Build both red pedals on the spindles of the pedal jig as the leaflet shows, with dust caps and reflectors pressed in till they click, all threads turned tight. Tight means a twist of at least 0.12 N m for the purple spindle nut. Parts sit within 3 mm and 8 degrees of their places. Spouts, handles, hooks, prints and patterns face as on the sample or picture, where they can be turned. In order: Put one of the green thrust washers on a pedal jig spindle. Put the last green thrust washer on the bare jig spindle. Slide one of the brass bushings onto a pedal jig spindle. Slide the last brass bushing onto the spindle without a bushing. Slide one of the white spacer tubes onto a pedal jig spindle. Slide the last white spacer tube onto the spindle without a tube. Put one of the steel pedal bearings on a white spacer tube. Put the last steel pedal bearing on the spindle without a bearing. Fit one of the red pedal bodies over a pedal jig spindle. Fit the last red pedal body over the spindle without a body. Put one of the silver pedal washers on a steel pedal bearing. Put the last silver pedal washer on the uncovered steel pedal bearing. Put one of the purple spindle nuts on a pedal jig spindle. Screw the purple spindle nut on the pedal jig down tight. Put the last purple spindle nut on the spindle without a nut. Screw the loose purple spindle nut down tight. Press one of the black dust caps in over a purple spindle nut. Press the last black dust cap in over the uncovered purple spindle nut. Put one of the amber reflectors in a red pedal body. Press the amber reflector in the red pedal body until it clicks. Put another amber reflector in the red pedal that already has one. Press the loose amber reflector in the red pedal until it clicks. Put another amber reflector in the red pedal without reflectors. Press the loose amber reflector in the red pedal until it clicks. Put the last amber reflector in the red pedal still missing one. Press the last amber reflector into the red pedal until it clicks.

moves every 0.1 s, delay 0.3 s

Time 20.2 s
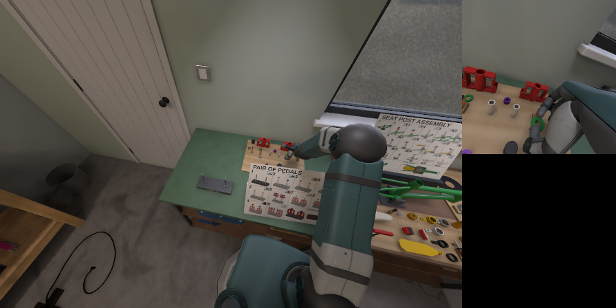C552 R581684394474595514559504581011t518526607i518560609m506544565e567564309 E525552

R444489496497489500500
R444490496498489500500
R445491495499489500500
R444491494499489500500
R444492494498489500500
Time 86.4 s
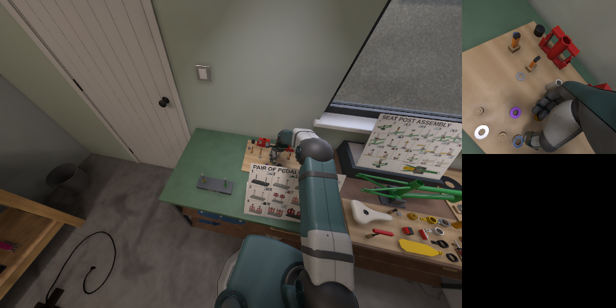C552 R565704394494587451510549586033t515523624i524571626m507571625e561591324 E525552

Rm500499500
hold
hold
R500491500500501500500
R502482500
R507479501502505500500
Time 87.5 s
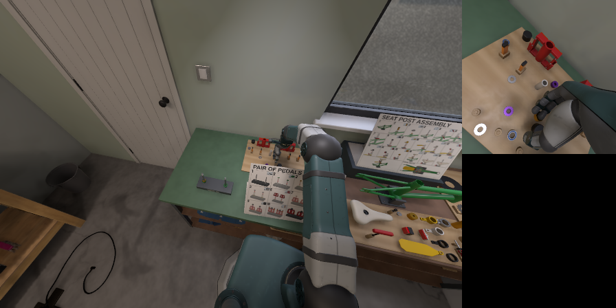C552 R569694395489588454519547586032t515523624i524571626m506570625e562585321 E525552

R523493503506517502500
R523493503506517502500m501500499
R523493504506516502500
R524494504506516502500
R524494504506517502500
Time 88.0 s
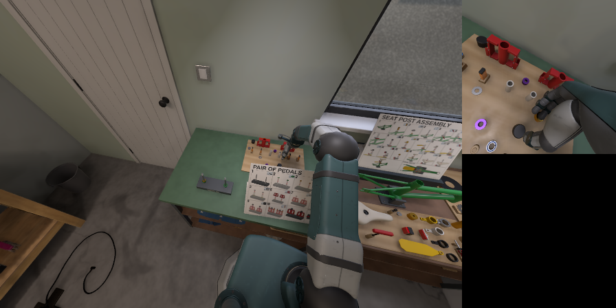C552 R581690397473592470545539580032t515523624i524571626m506570625e568580318 E525552

R523495505506517503500
R520498506507516503500m500500501
R517503507507515503500
R512510509508515503500
R508516510508514503500
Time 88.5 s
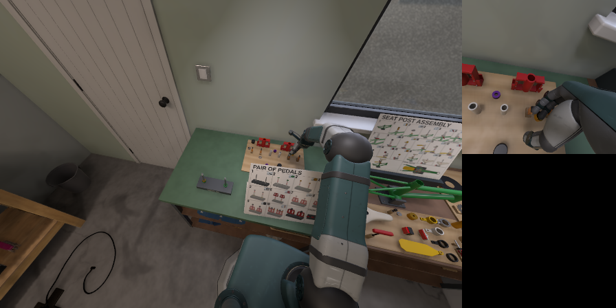C552 R593687401462592491567533566032t515523624i524571626m507571625e574578316 E525552

R504519507505509503500
R502520504503505501500
R500520502
R500519500
R500518500500500500500
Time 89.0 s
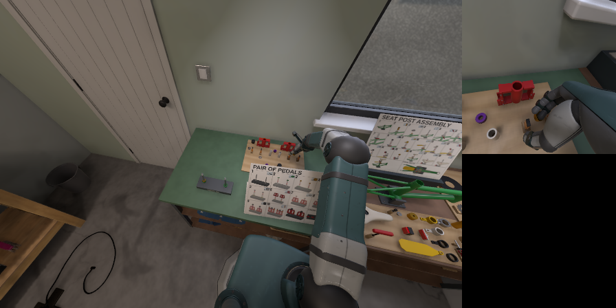C552 R597694406458590511579531553033t515523624i524571626m507571626e576582317 E525552

R499516500m499500500
R498510500
R497503500
R497500500500499500500
R497500500
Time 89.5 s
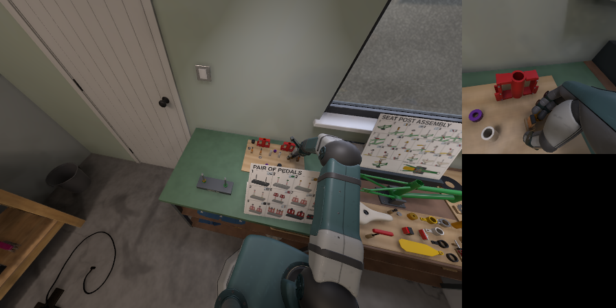C552 R596704407457590513579530553033t515523624i524571626m506571626e577589319 E525552

R497500500
R497500501m501499499
R497501501
R497501501
R497500501
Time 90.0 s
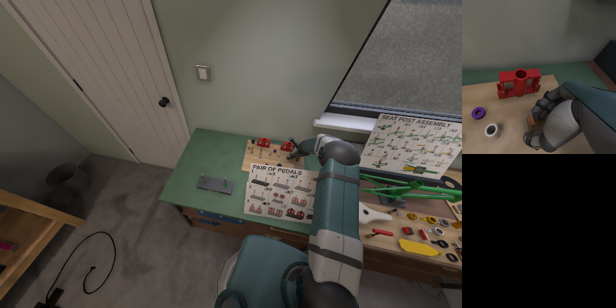C552 R595704407457590512579530553033t515523624i524571626m506572626e576590320 E525552

hold
hold
Rm500497500
hold
hold
R498499500
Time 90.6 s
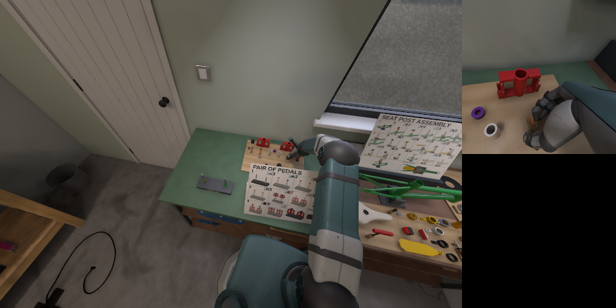C552 R595704407457590512579530553033t515523624i524571626m506572625e576590320 E525552

hold
R499498501
R499497501
Rm501497499
R498498500
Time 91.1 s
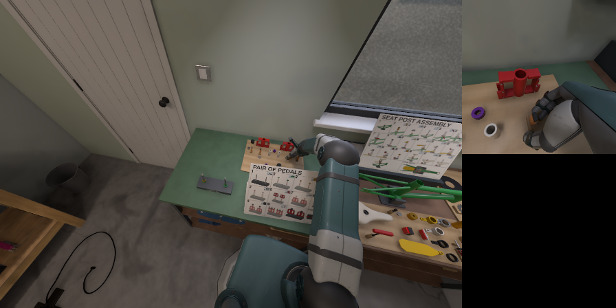C552 R595704407457590512579530553033t515523624i524571626m506571626e576590320 E525552

R499497500
R499497500m500497499
R501498500
R503498499
R506499499500501500500
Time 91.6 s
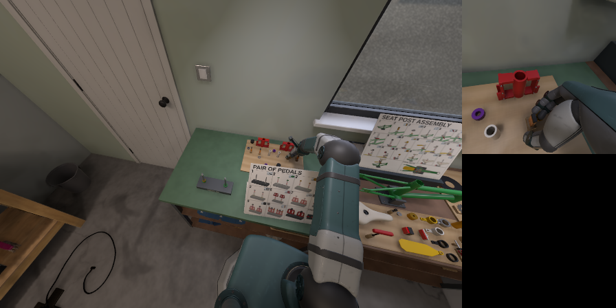C552 R594703407457590512579530553032t515523624i524571626m507571625e576589320 E525552

R507500498
R505501499m499501500
hold
hold
Rm500501500
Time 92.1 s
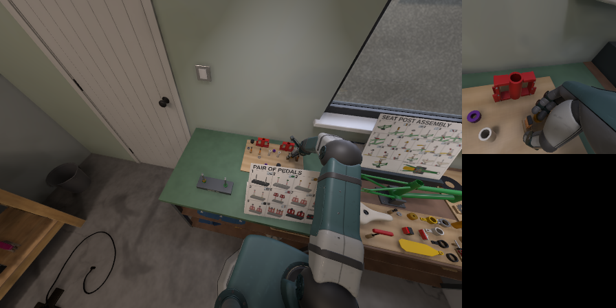C552 R597702407457590513579530553031t515523624i524571626m507568625e577588319 E525552

hold
Rm500501501
Rm500501501
hold
hold
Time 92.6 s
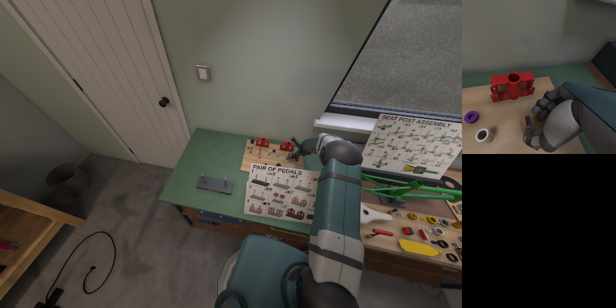C552 R597702407458590513579530553032t515523624i524571626m506570625e577589319 E525552

R500489500
R500479500
R499474499
R496475499500499500500m501500499
R486478500500495499500
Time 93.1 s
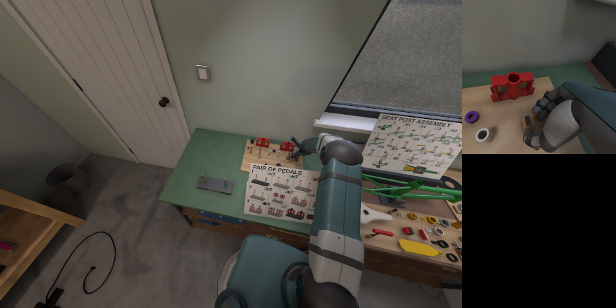C552 R597701406458590513579530553033t515523624i524571626m506571626e577587319 E525552

R474483500500491497500
R461487501501487496500
R451491500501484495500
R447494500501482495500m499500500
R447496500501482495500
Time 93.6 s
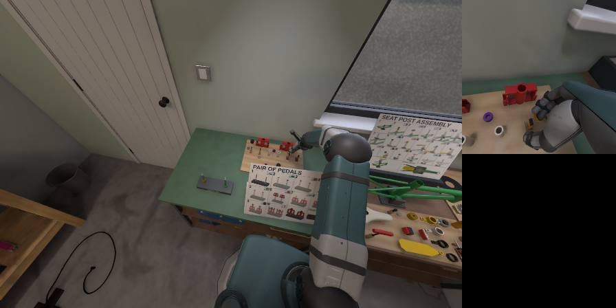C552 R591688406459590510576528558033t515523624i524571626m507571625e573578316 E525552

R447499500501483495500
R447501500502483495500
R446505499502482495500
R447507499502483495500
R447509499502483496500m500499500
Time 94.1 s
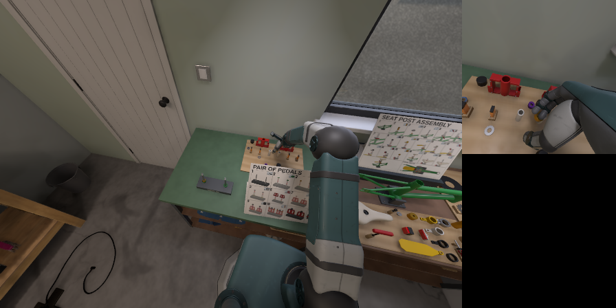C552 R564685405466594500555520581033t515523624i524571626m506571625e561572315 E525552

R446510499502483495500
R446510499502483495500m500499501
R446510499503483495500
R446512498503483495500
R447512498503483495500m501500500
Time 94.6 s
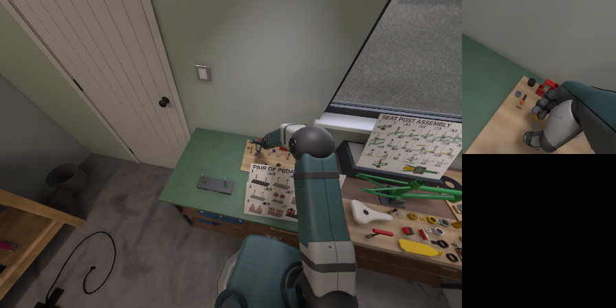C552 R536690404476597494527513595032t515523624i524571626m506570625e547574316 E525552

R447514497504483495500
R446515497505483496500
R447516496506483496500
R447517495506483496500m500501499
R448517496506484496500
